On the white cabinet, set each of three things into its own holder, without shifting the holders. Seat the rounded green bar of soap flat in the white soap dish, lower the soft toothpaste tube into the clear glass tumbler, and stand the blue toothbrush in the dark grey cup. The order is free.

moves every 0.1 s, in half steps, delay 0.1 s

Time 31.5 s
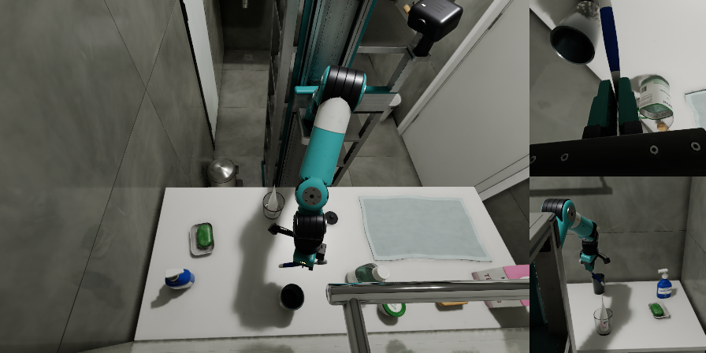C559 R539676286514596475536518591007e548586362

R490456457491518467500
R489458456491518467500
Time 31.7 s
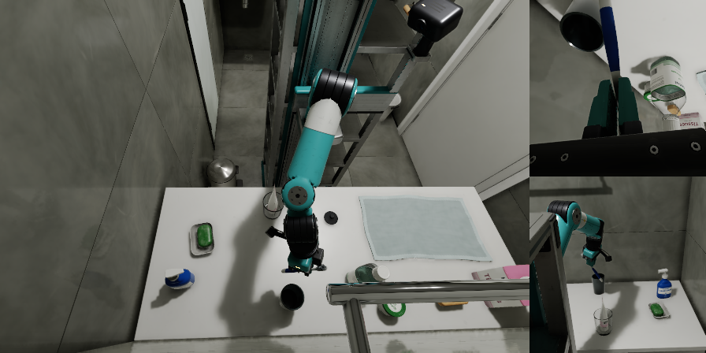C559 R538671282524593471545516588007e544588361

R487460455494518467500
R488464453494516467500
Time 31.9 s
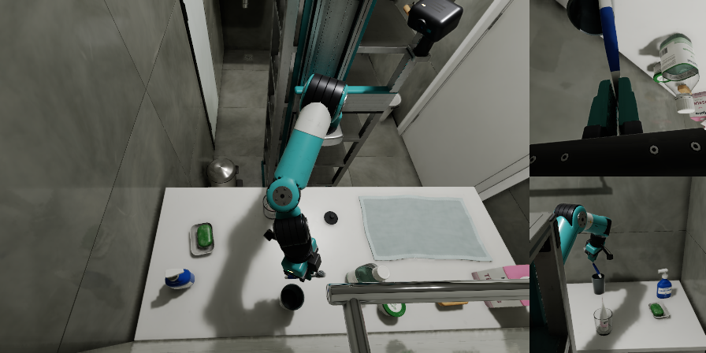C559 R537667277533588467552512584007e540591360

R486474452491516467500
R485486454491518470500
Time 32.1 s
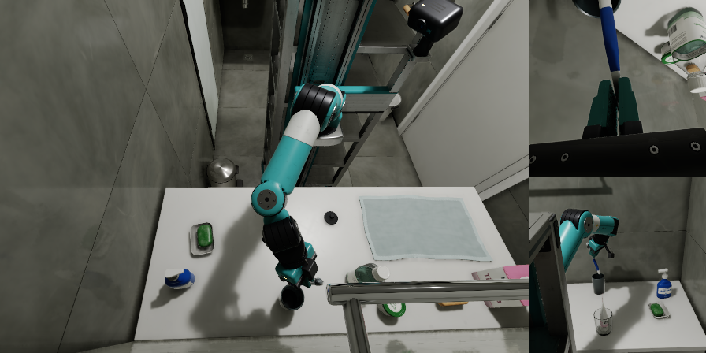C559 R536663272541583462558508581007e535596358

R490502464493514474500
R496512478496510481500
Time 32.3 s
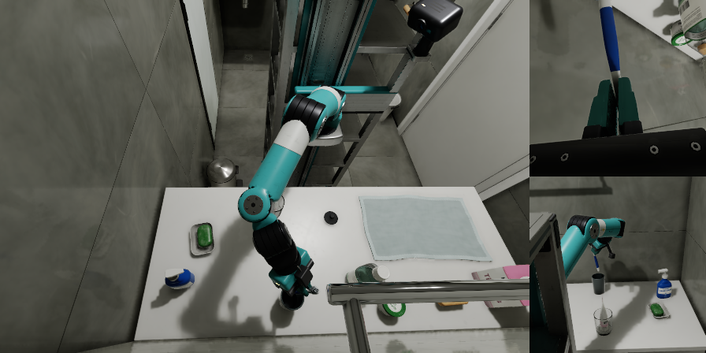C559 R534662267547577457564503577007e530602356

R498510489498506489500
hold
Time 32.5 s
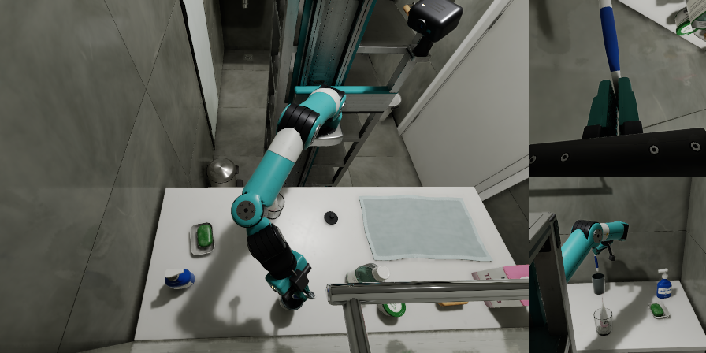C559 R533664265550574455567500575007e528607354

hold
hold
R503520499498500499500
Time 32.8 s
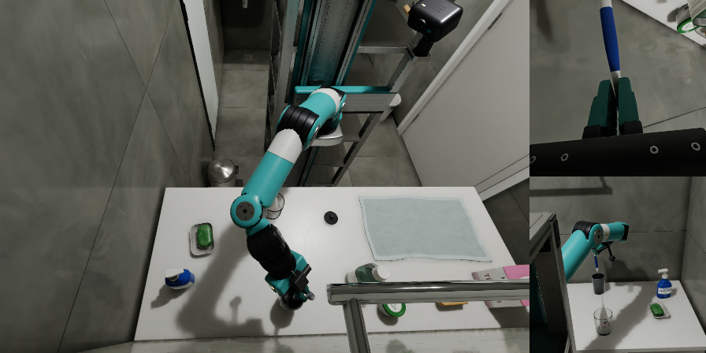C559 R534664265551573455567500574007e527608354

R504544498
R505568496498500499500
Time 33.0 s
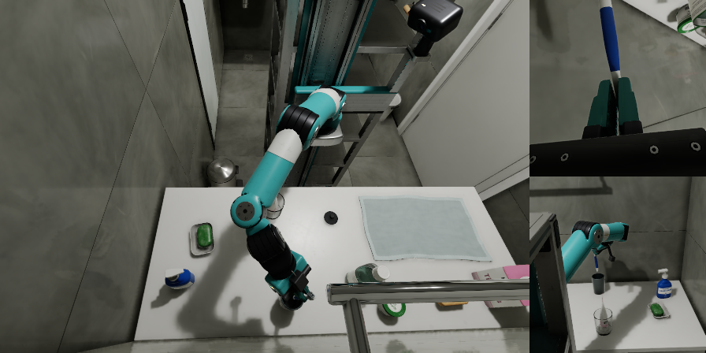C559 R534665265551573454567500574007e527608353

R506576494
R506584494
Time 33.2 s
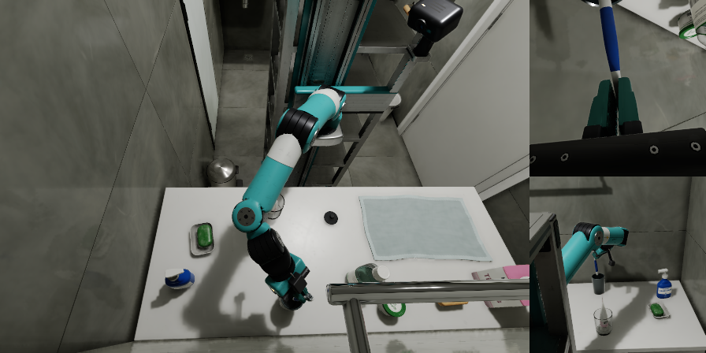C559 R534672264551573454567500574007e527610352

R506580494
R505570496
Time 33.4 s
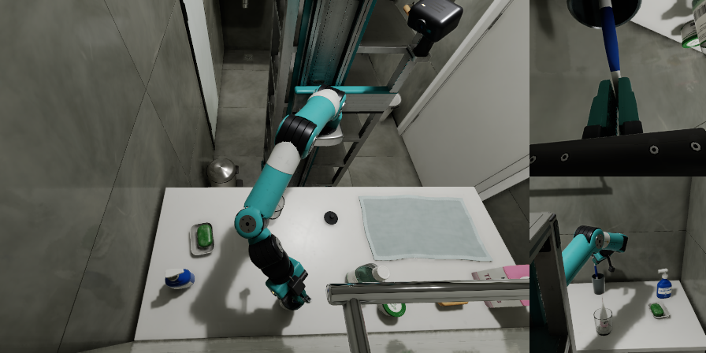C559 R535681264551572454567500574007e527615350

R505552496
R501536498
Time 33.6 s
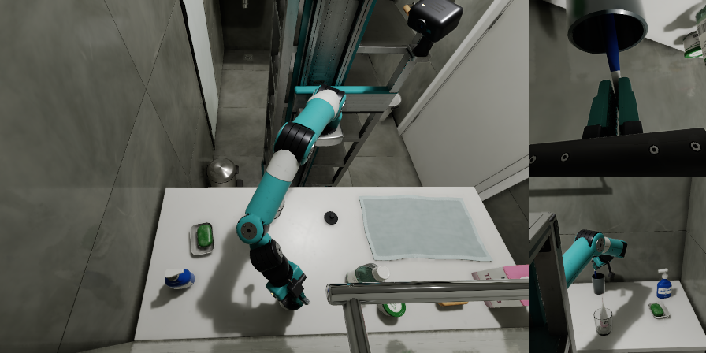C559 R536689263551572454567500574007e527619349

R501522498498500499526
hold
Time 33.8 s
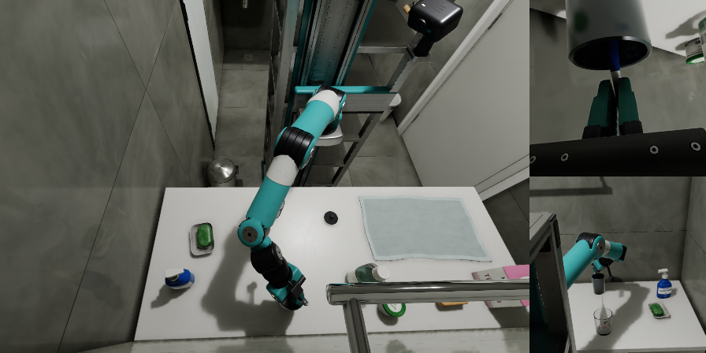C559 R536693263551572454567500574007e527621348

R500500500500500500500
hold
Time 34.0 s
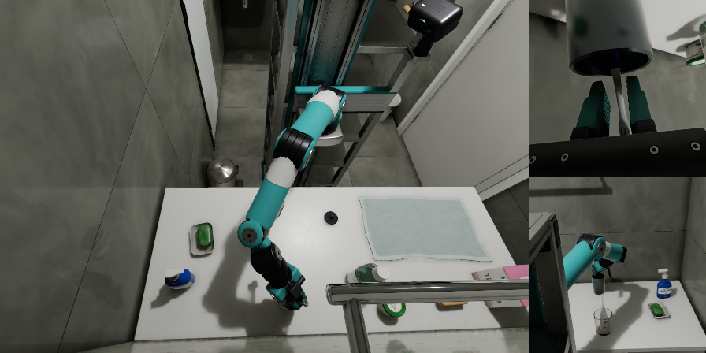C559 R536694263552572453567500574032e526622347

R500500500
hold
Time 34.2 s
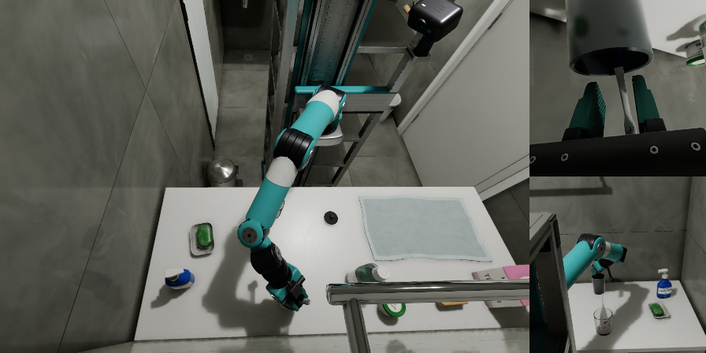C559 R536694263552572453567500574033e526622347

hold
R493490507
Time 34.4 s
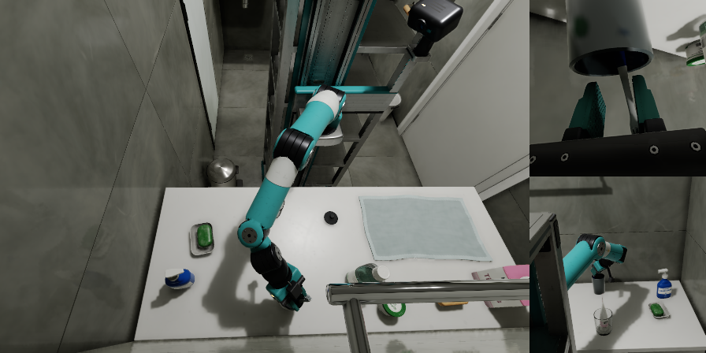C559 R536694263552572453567500574033e526622347

R483478515
R472462524
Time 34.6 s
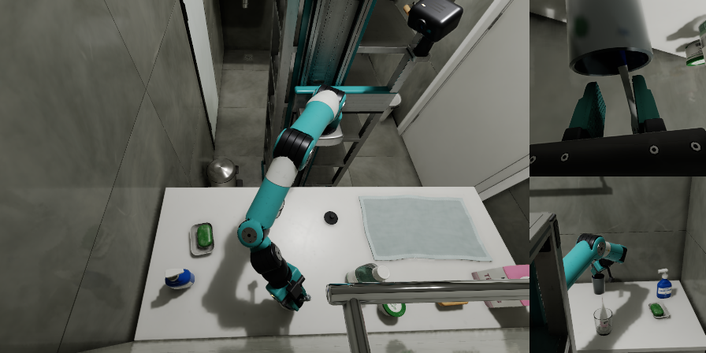C559 R535694263552572454567500574033e526622348

R466452533
R462440535
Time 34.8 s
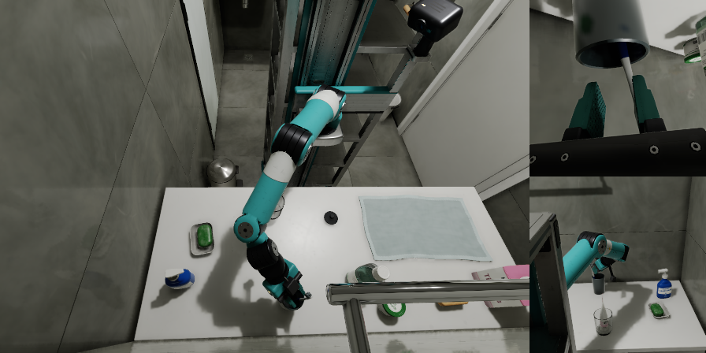C559 R532690266552572453567500574033e525618350

R463434533500500500540
R467430531500500500540
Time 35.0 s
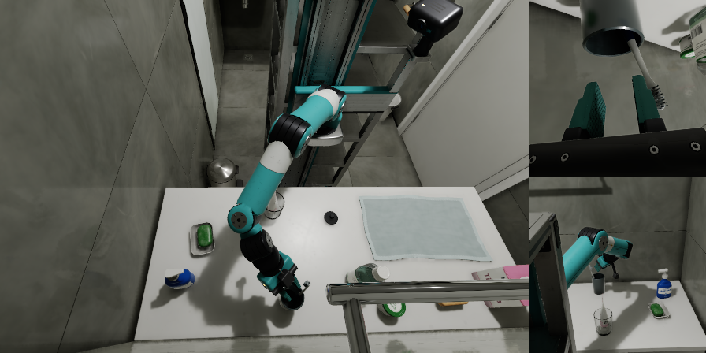C559 R528684270551572453567500574033e523613353

R471424529500498500540
R477438520500498500526
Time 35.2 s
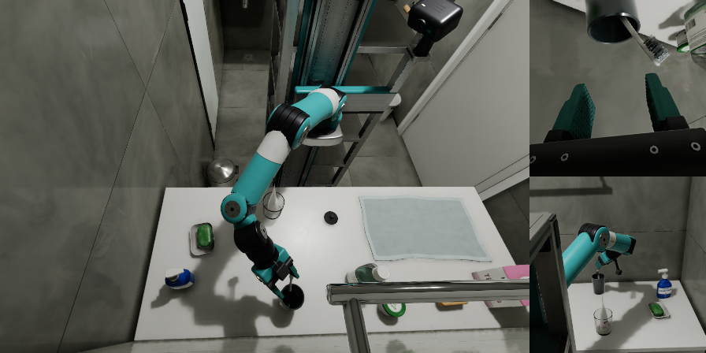C559 R525676273551572453567501574068e522608357

R484456513
R493476507
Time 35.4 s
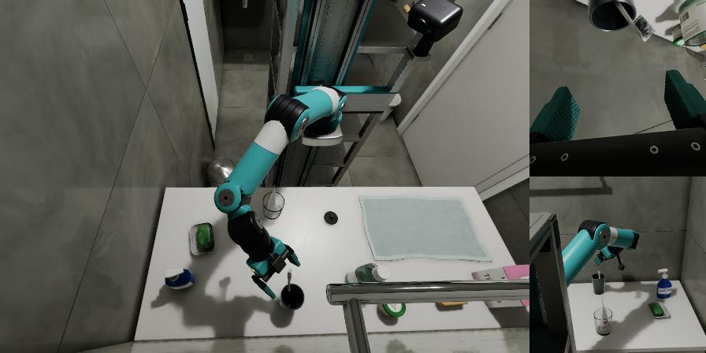C559 R522669276552572453567501575094e521605360

hold
hold
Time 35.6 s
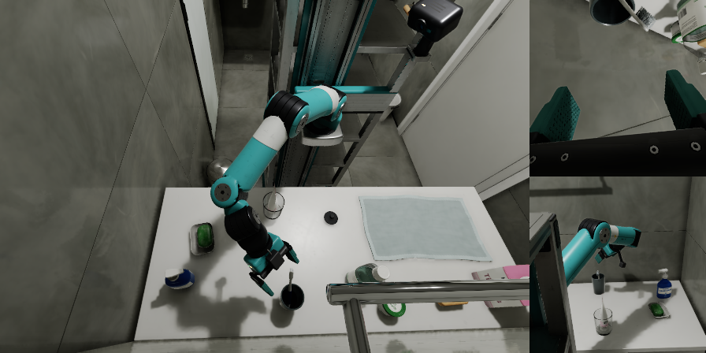C559 R521666277552572453566501575094e520604361

hold
hold
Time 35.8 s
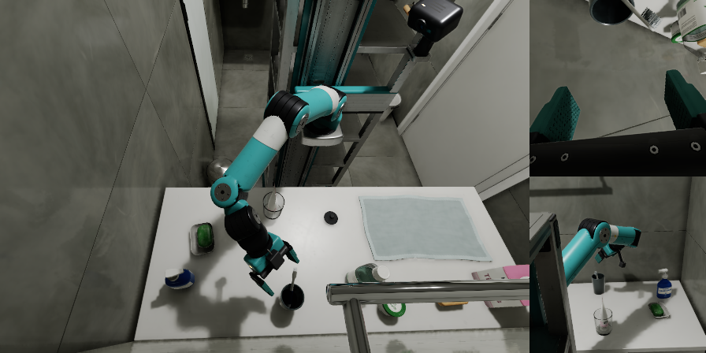C559 R521666276552572453566501575094e520604361

hold
hold
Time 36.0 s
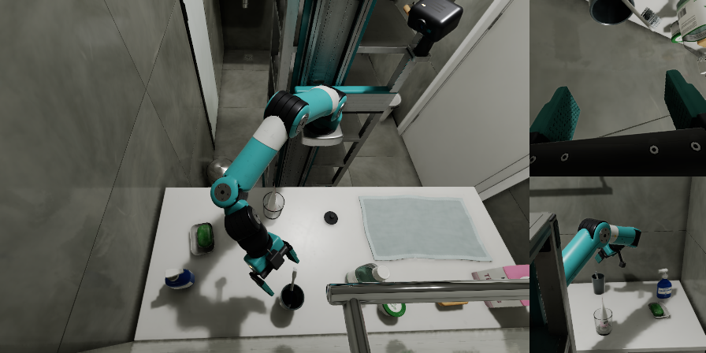C559 R521666276552572453566501575094e520604361

hold
hold
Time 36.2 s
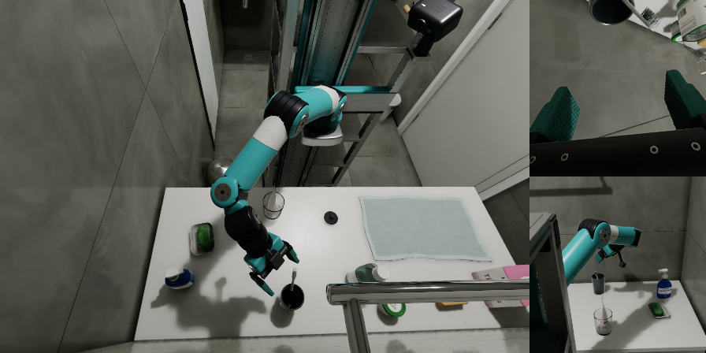C559 R521666276552572453566501575094e520604361

hold
hold
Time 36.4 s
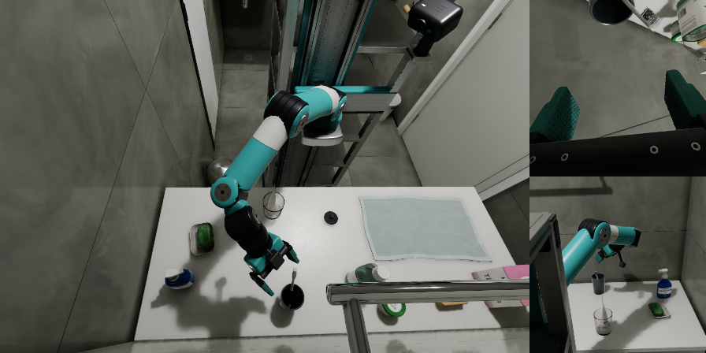C559 R521666276552572453566501575094e520604361

done
